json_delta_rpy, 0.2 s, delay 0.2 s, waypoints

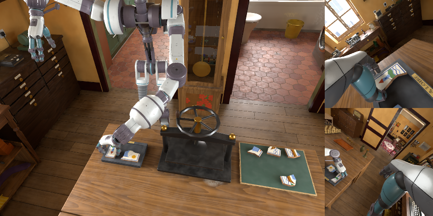R 561 -409 580, 0 0 -100, 100 0 0, 119, tips 21 -14 152, 30 130 154, 6 130 155. L 777 -113 49, -1 -8 -100, 17 98 -8, 62, tips 21 -17 153, 30 -99 155, 5 -99 155. Base. Camera 1535 343 1098, -73 -13 -67, -12 99 -6

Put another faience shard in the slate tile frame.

{"right": {"position": {"x": -0.1, "y": 0.3, "z": 0.1}, "rotation": {"roll": -0.1, "pitch": -0.1, "yaw": -0.1}, "thumb": {"thumb_x": 0.0, "thumb_y": 0.1, "thumb_z": 0.0}}, "left": {"position": {"x": -10.7, "y": 11.9, "z": 11.2}, "rotation": {"roll": 0.0, "pitch": 0.1, "yaw": 0.0}, "grip": 0.54, "thumb": {"thumb_x": 0.2, "thumb_y": 0.1, "thumb_z": 0.0}, "index": {"index_x": 0.0, "index_y": -2.0, "index_z": 0.0}, "middle": {"middle_x": 0.0, "middle_y": -1.9, "middle_z": 0.0}}, "base": {"forward": 0.2, "left": 0.1, "turn_left": 0.0}}
